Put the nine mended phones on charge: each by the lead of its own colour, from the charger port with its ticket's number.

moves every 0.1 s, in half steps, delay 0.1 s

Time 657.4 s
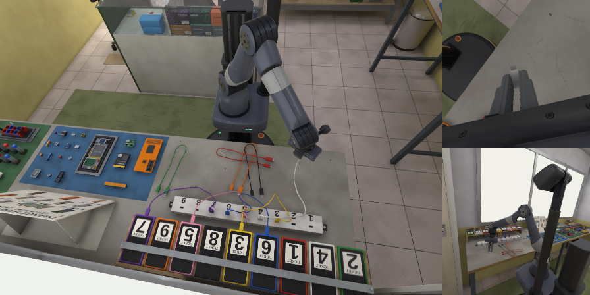C557 R566707374526593525566502425012e520608422

R458406455496592501500
R456414453499592498500
R453430448500590500500
R450448445503590503500
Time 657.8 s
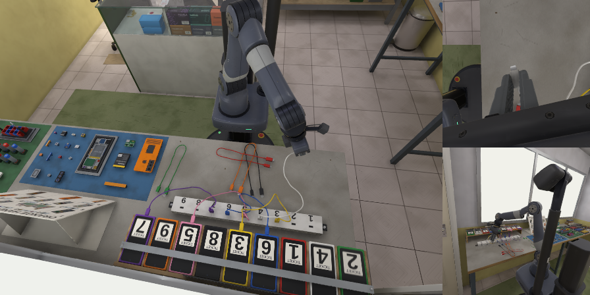C557 R557687363534594501504500400012e509601435

R449468444501588504500
R446480441499588506500
R446488441500586503500
R448492439497584500500
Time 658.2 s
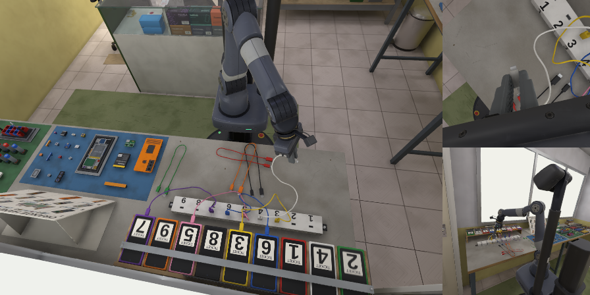C557 R545680351525595482441500419012e506599439

R461494436493578498500
R480498434493570498500
R510508427494558499500
R538516423496544501500
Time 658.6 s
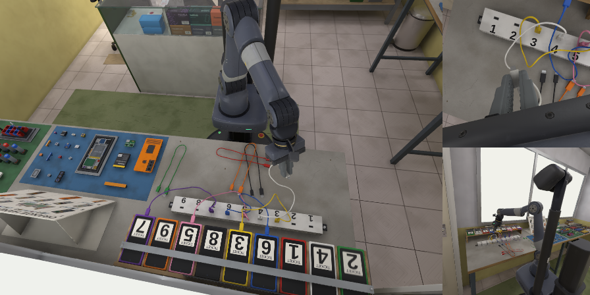C557 R539679336511594468407498462012e507601435

R559520421497532503500
R570522425498522504500
R570522430498518504500
R563524435500518503500
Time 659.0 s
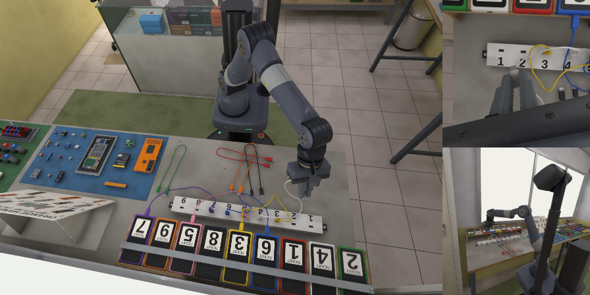C557 R553683319501594465401495484012e517610418

R550528441497518500500
R535536445494520499500
R522546448492524496500
R509554451491526495500
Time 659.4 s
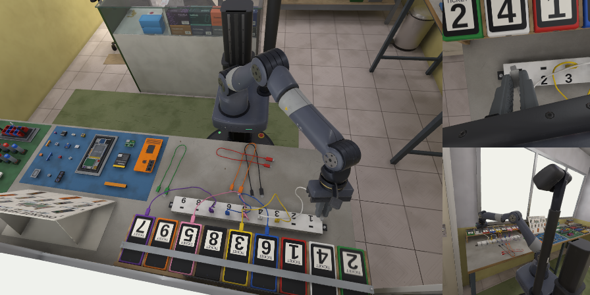C557 R563690306495593463400494500012e528624404

R499554457491522492500
R493546467492516494500
R494528479495510497500
R495514488
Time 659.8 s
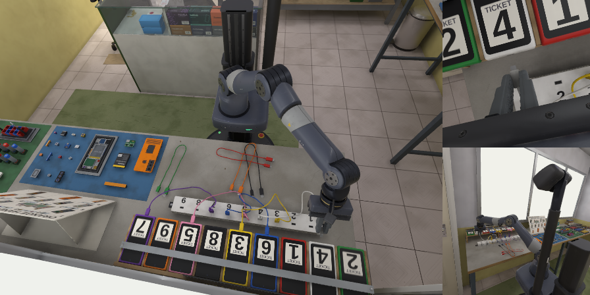C557 R563701297493591459401499515012e531633397

R497506497499502498500
R498502501
hold
hold
R497498497
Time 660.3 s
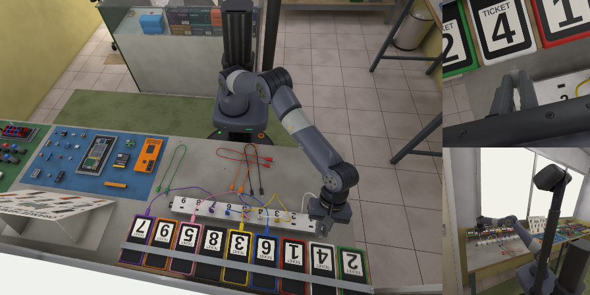C557 R563702296493591458401500516012e531635396

R497496490
R497498490
R498500494
R498500494
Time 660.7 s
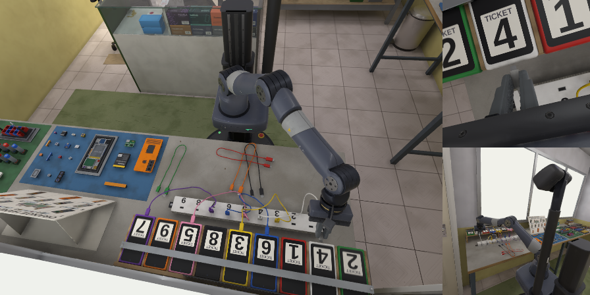C557 R563702294493591459401500516012e531637395

R496500493
R495500488
R494502487
R496502485
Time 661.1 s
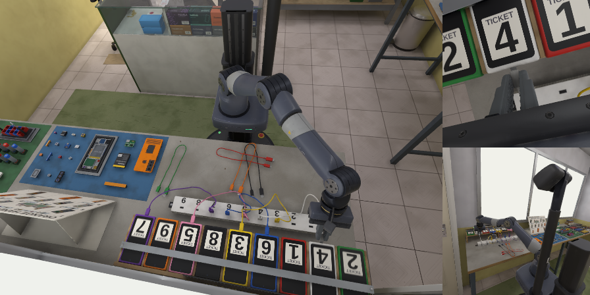C557 R562702292493591459401499516012e531639393

R497502487
R495504488
hold
hold
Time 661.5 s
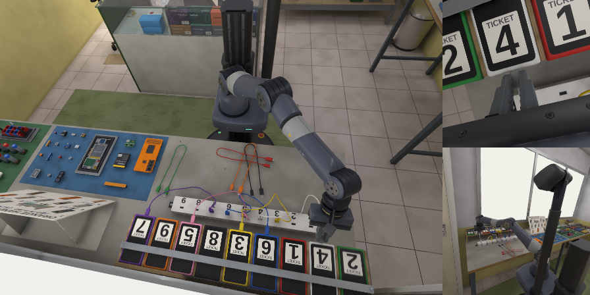C557 R562702292493591460401499517012e532641392

R498502494
R497500500497498500516
hold
R497500500497500500500
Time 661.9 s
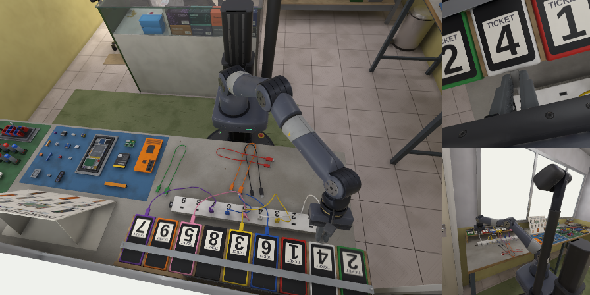C557 R562702291493591459401499516017e531640392

hold
R499496506
R499488508
R501478514
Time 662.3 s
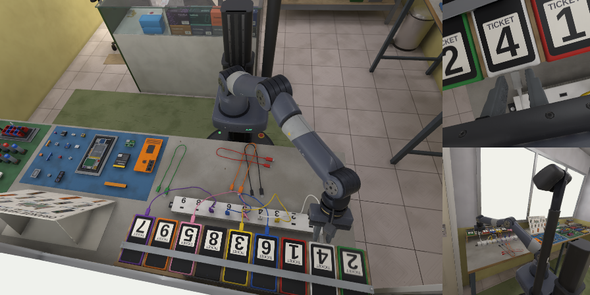C557 R562701291493591458401500516028e531640393

R502460524
R503448532
R503452532
R503468523
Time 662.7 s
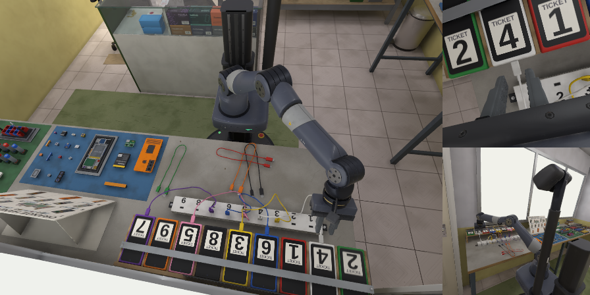C557 R563692296493591458401500516028e530634397

R500484513
hold
hold
R498500501
B500501500
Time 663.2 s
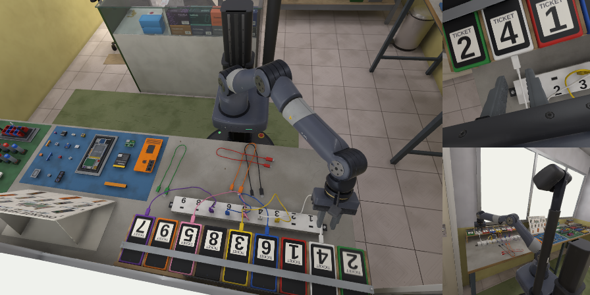C557 R563689298493591458401500516028e530631399

B500510500
B500524500
B501539500
B501549500
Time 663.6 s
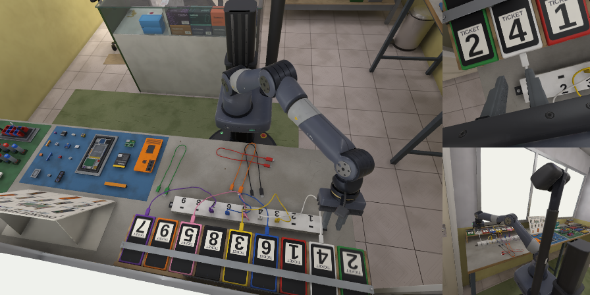C557 R569689297493591458401500516028e535631399

B501551501
B501545501
B501533500
B500517500
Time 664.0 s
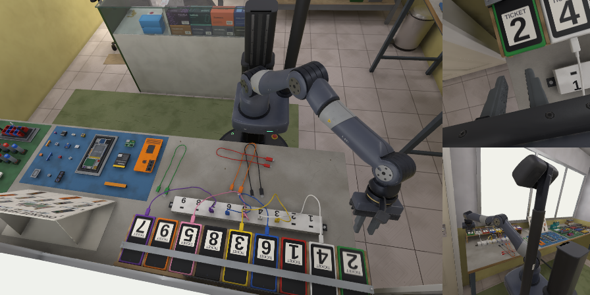C557 R591689294493591458401499516028e556631395

hold
hold
hold
hold
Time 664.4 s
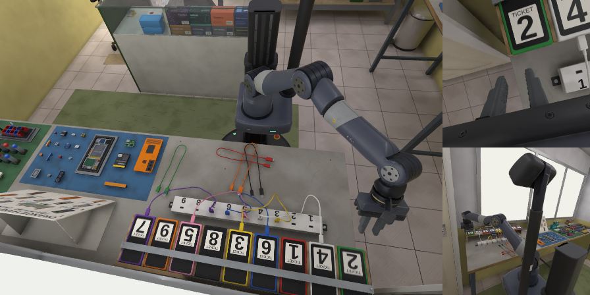C557 R592689294493591458401500516028e560631395

hold
hold
hold
R488500507
R473500512
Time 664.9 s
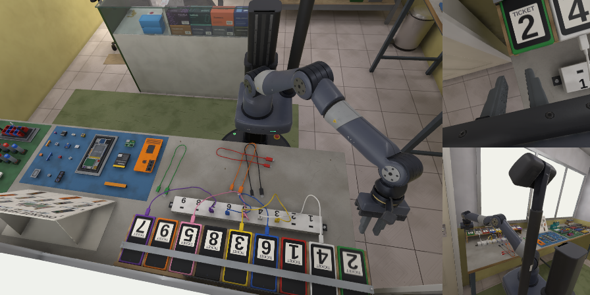C557 R593689294493591458401500516028e560631395

R453498518500502500500
R432500524
R409500533502502499500
R392500539502504499500
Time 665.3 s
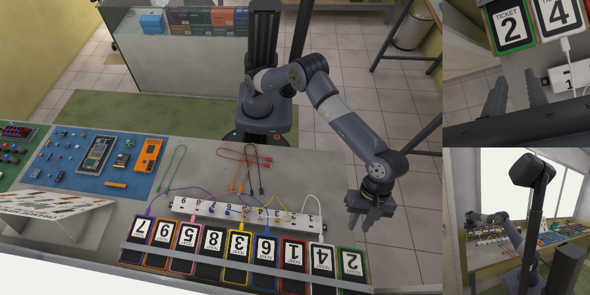C557 R584689297492591459401499517028e554624399

R383498544502504499500
R377500546503504500500
R375500546503504500500
R375500546503504500503
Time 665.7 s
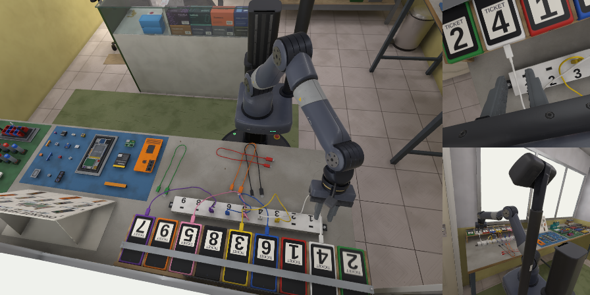C557 R559689306492591460402500519028e542612408

R375500546503504500500
R377500546503504500500
R376500544503506500500
R376500544
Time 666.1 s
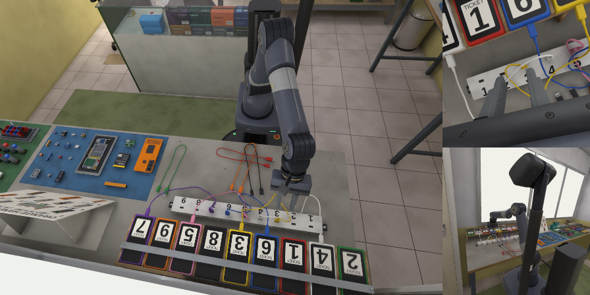C557 R532689316492592462402500522031e531606418

R376502544502504499500
R375502546502504499500
R375500546501504502500
R375500546501504502500
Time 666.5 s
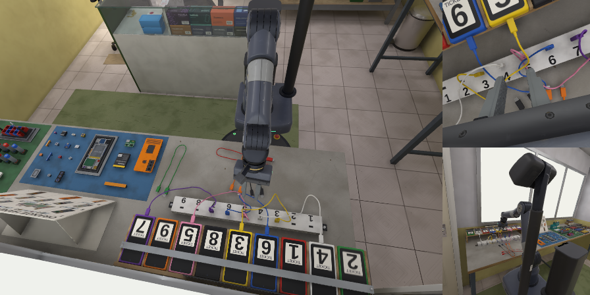C557 R505689325491593463403501525031e522603424

R376502544503504500500
R375504546503504500500
R373502544503504500500
R375500546501504502500
